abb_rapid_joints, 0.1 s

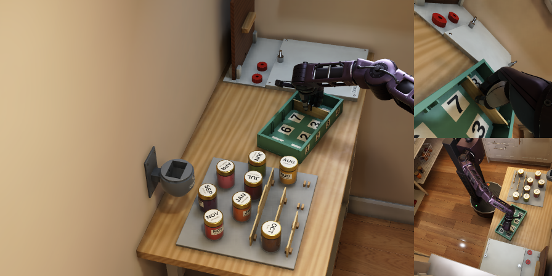R joints 85 40 -118 39 75 -68 96, 575 -480 42, -4 4 -100, 6 -100 -4, 2, tips 13 31 104, 18 46 105, 3 45 105, -11 41 102, -23 41 92. Torso joints 692. Base. Camera 37 1151 1417, 37 -66 -66, -89 -45 -4
MoveAbsJ [84.7,40.3,-118.4,39.4,75.2,-68.3,95.9], vmax, fine, tool0;
g_MoveTo 2.0;
Set_thumb [13.0,31.3,104.4];
Set_index [18.0,46.2,105.2];
Set_middle [3.4,45.5,104.7];
Set_ring [-10.8,41.2,102.0];
Set_little [-22.8,41.5,92.2];
Set_torso [691.6];
Set_base [0.0,0.0,0.0];

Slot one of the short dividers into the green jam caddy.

MoveAbsJ [87.3,41.9,-118.4,42.8,74.4,-70.3,96.3], vmax, fine, tool0;
g_MoveTo 4.4;
Set_thumb [13.0,29.3,104.4];
Set_index [18.1,48.3,105.2];
Set_middle [3.4,48.0,104.7];
Set_ring [-10.8,43.7,102.0];
Set_little [-22.8,43.5,92.2];
Set_base [-0.1,-0.2,0.0];
